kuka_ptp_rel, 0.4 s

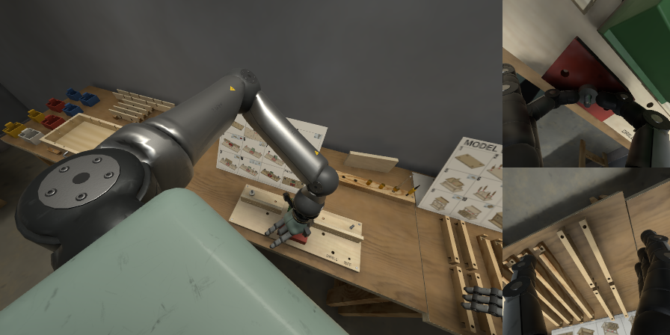R joints 101 59 -125 91 -65 5 31, 518 -433 121, 0 0 -100, 0 100 0, 126, tips 0 -75 145, 23 74 147, 0 74 147, -23 74 147. L joints 84 23 -117 114 -65 -17 -32, 384 94 48, 0 1 -100, 87 -50 0, 18, tips 0 20 129, 23 -89 140, 0 -15 130, -23 -89 140. Torso joints 854. Base. Head 42 53. Camera 111 48 733, 45 41 -80, 67 -75 0

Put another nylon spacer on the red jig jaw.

L: GRIP(23.8)
L: SET_thumb({thumb_x 0.0, thumb_y 7.2, thumb_z 0.7})
L: SET_middle({middle_x 0.0, middle_y -10.4, middle_z 2.5})
